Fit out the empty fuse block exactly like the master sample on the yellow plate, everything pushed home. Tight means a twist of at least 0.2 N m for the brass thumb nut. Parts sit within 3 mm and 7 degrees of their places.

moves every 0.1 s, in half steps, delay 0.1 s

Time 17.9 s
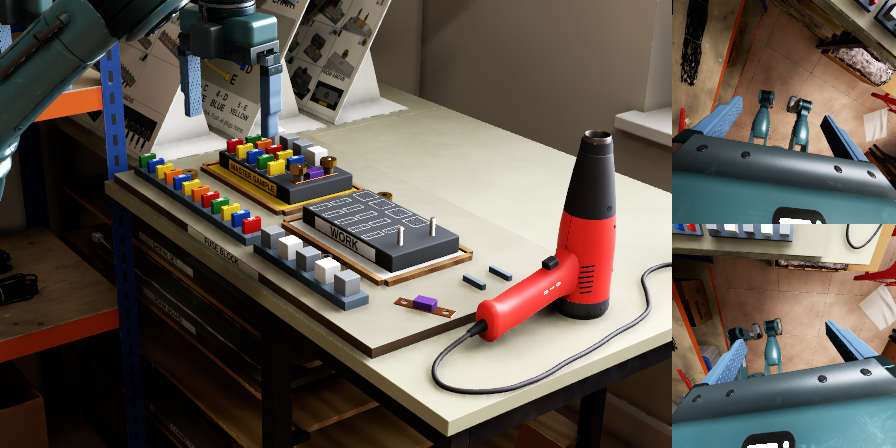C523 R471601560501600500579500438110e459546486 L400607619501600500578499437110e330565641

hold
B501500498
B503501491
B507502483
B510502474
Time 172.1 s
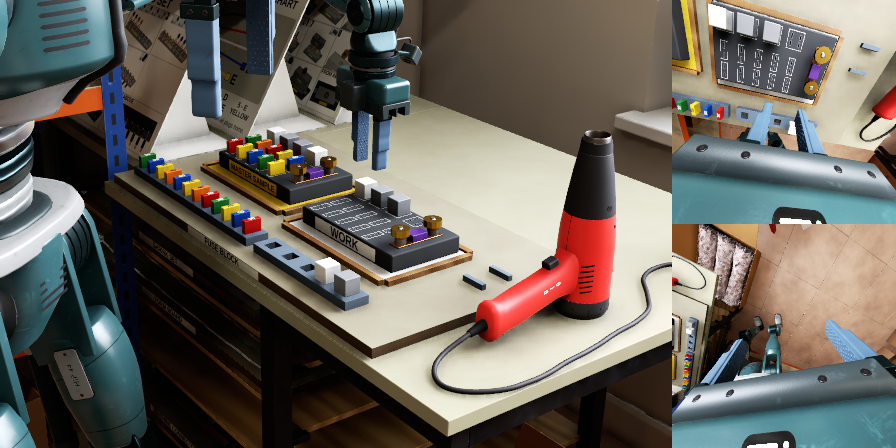C523 R481562461501600500474500403110e408507444 L514636620500600500558500418033e470566679

L452518415e545524466
L455536421500502500500e545530461
L465556436e537538462
L471574453e527544464
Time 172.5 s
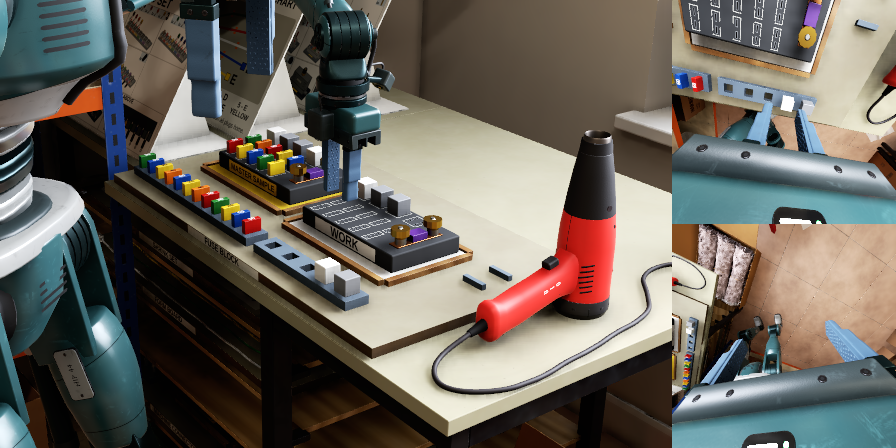C523 R481562461501600500474500403110e408507444 L503644600500600500557500418033e481574670

L484572474e515538473
L491562488e508526482
L497544497
L499528498
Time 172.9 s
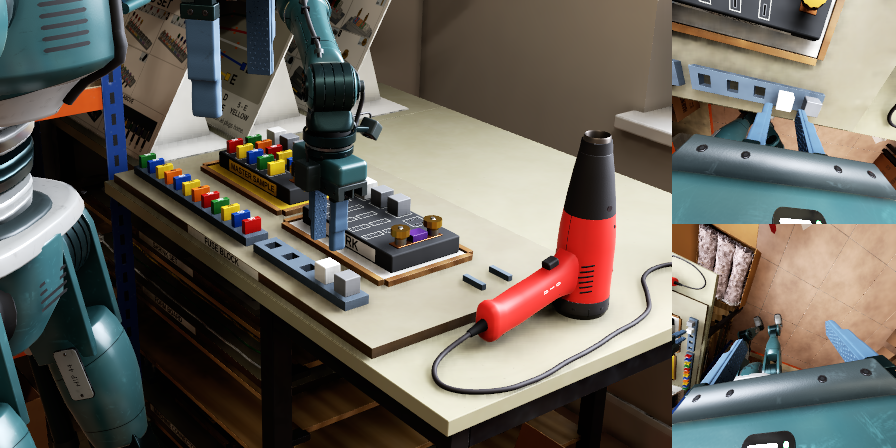C523 R481562461501600500474500403110e408507444 L500657597500600500557500418033e483580666

L500512500
hold
hold
L500500500
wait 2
L500510500
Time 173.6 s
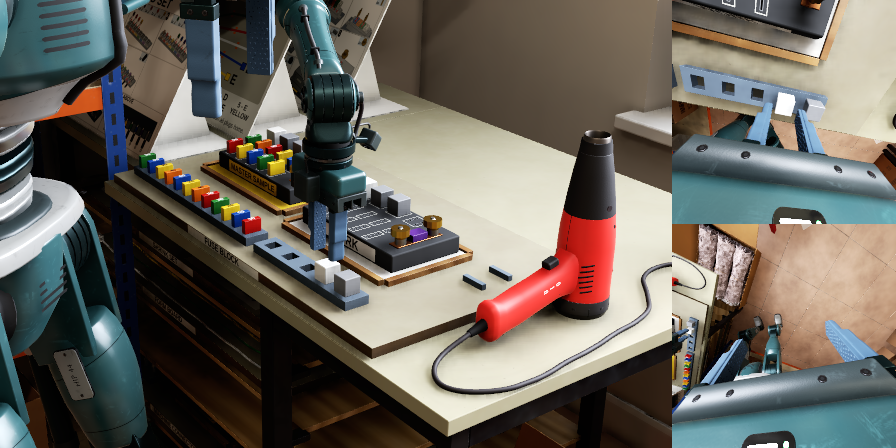C523 R481562461501600500474500403110e408507444 L500659597500600500557500418033e483581665

L500520500
L502526499
L502528499
L500522500
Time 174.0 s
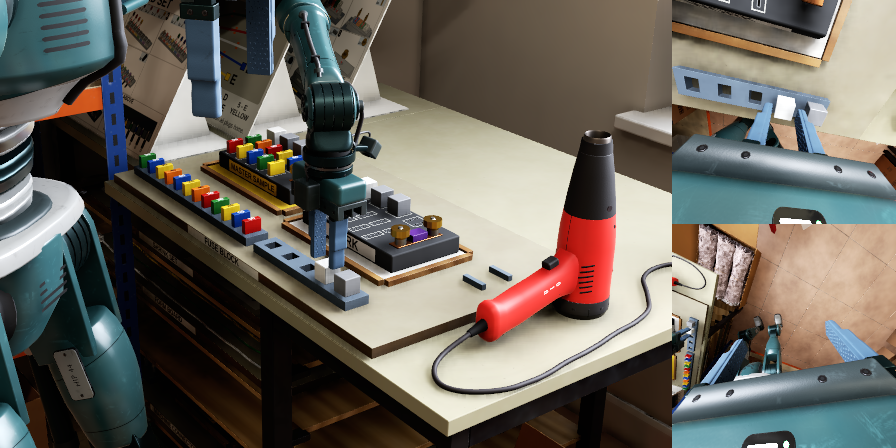C523 R481562461501600500474500403110e408507444 L501664597500600500557500418033e483584664

L500514500
hold
hold
L500500500500500500467
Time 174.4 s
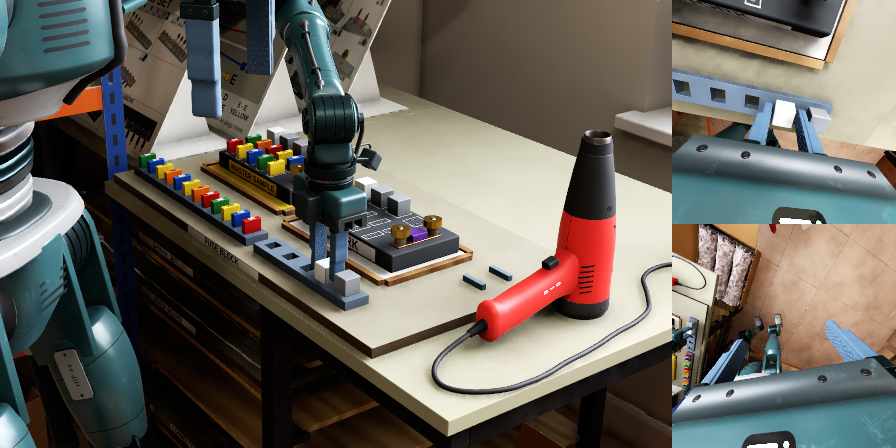C523 R481562461501600500474500403110e408507444 L501667597500600500557500418033e483585663

hold
hold
hold
hold
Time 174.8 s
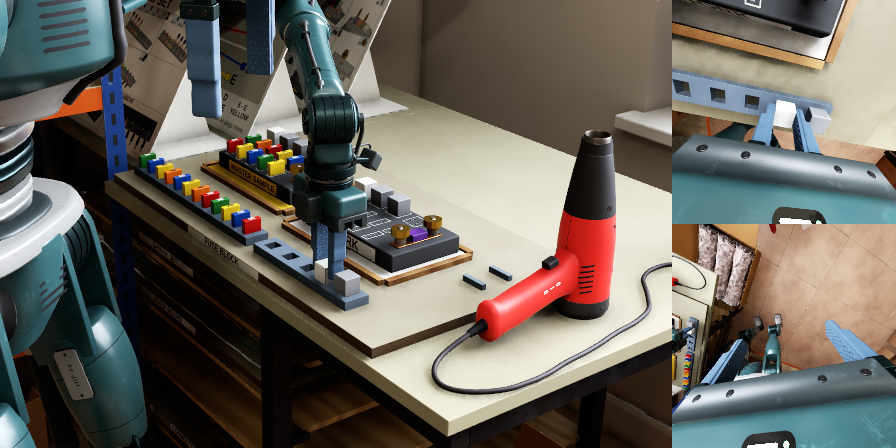C523 R481562461501600500474500403110e408507444 L501667597500600500557500418025e483585663

hold
L500484500
L501466502
L508440510
L519420521
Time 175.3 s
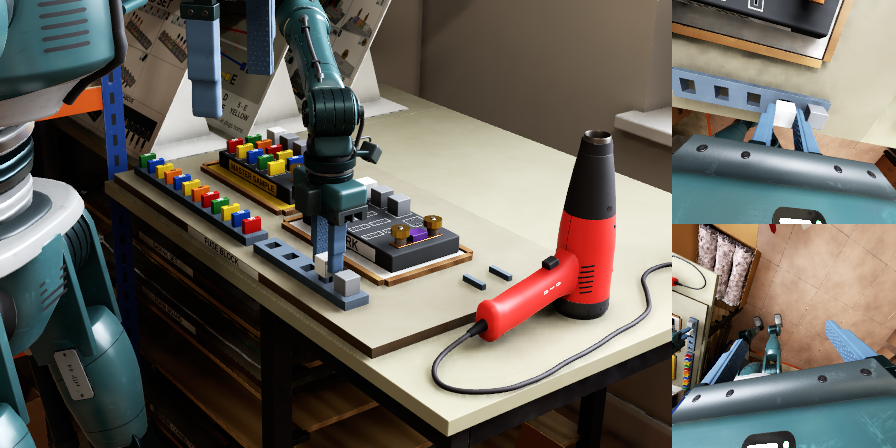C523 R481562461501600500474500403110e408507444 L501663597500600500557500418025e483583664

L536426542
L552444562
L564468576
L568490581
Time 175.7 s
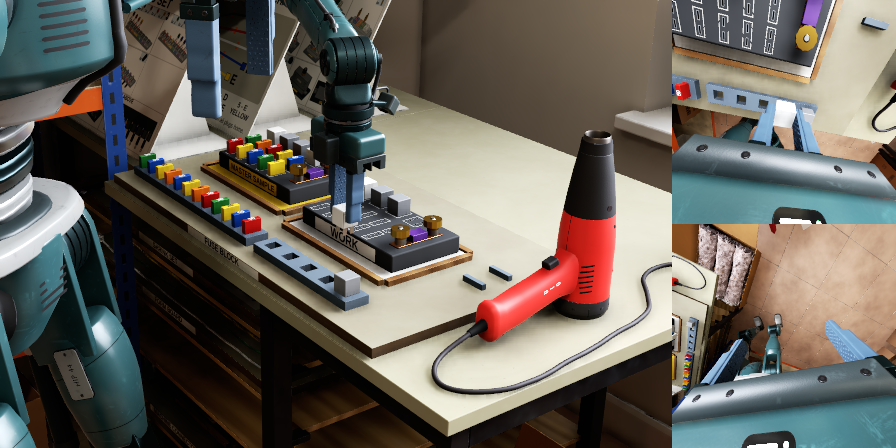C523 R481562461501600500474500403110e408507444 L508648606500600500557500418025e479574671

L570500582
L570502582
L568508581e499488503
L560518573
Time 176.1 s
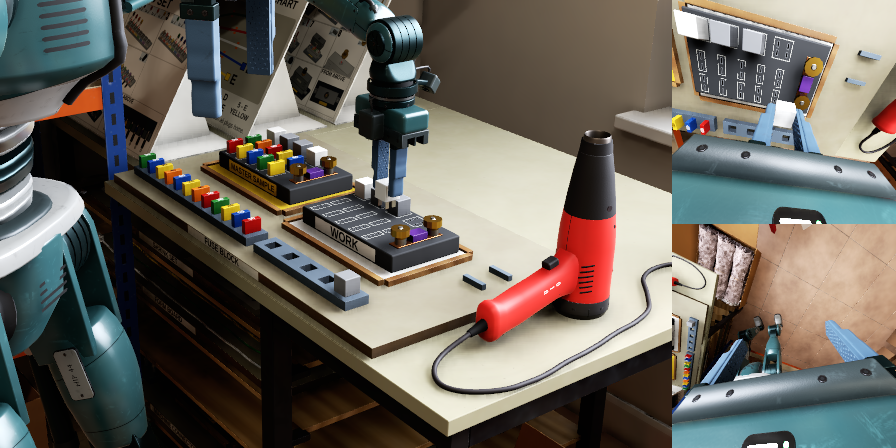C523 R481562461501600500474500403110e408507444 L525647626500600500557500418025e475570676

L544536552
L522550528500500500500
L508542510
L503526503
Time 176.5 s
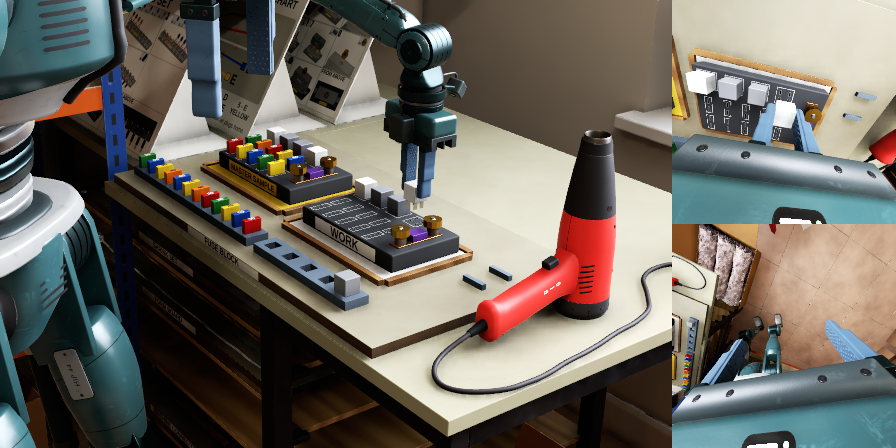C523 R481562461501600500474500403110e408507444 L533654636500600500557500418025e476572674

L500512500
L499504498
hold
hold
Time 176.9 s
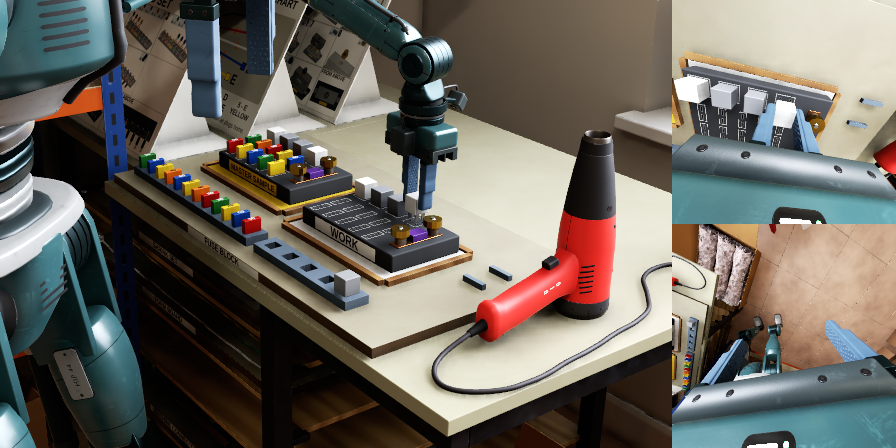C523 R481562461501600500474500403110e408507444 L534657636500600500557500418025e477573673

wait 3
L500502500
L501506502
L501510502
L500512500
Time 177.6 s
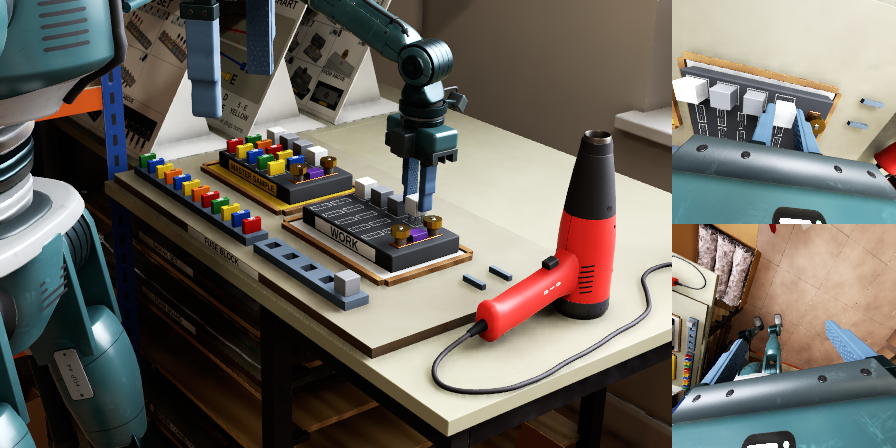C523 R481562461501600500474500403110e408507444 L534658636500600500557500418025e477573673

L500512500
L500512500
L500514500
L500516500
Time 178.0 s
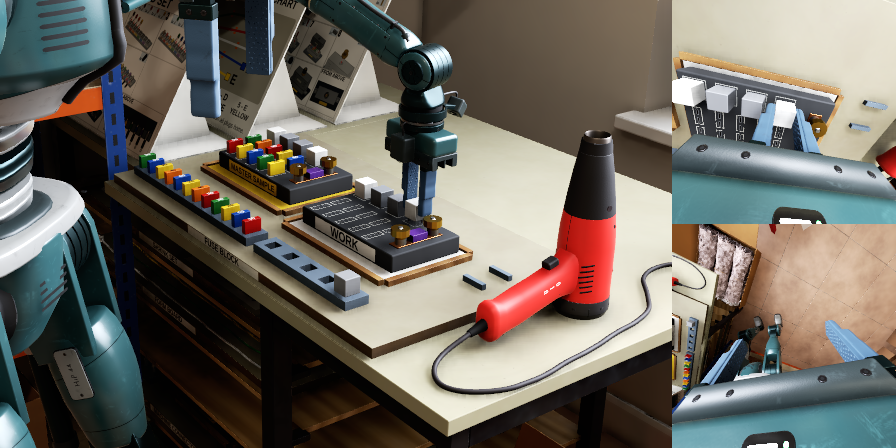C523 R481562461501600500474500403110e408506444 L534660636500600500557500418025e477574673

L500518500
L500522500
L498524501
hold
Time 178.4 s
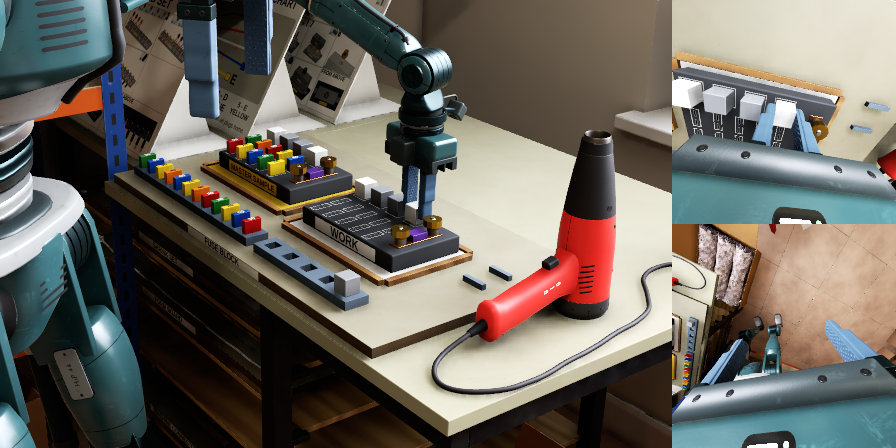C523 R481562461501600500474500403110e408506444 L534661636500600500557500418025e477575672

L500514500
L500508500
L500506500
L500502500
hold
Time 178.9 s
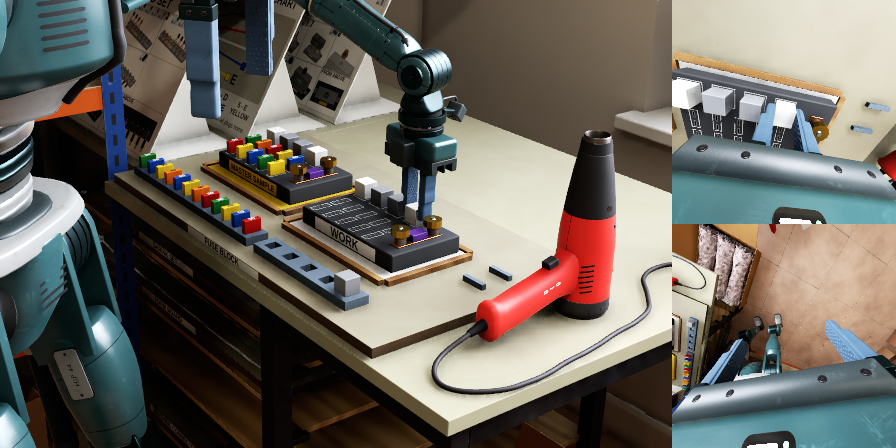C523 R481562461501600500474500403110e408507444 L534661636500600500557500418025e477575672

hold
L500502500500500500510
L500502500500500500505
hold
hold
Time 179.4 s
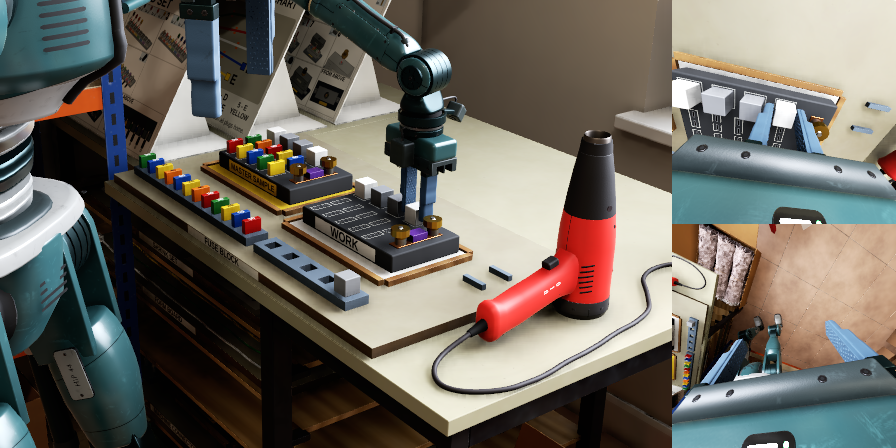C523 R481562461501600500474500403110e408507444 L534662636500600500557500418034e477575673

L500492500
L500478500
L498454501
L492428501
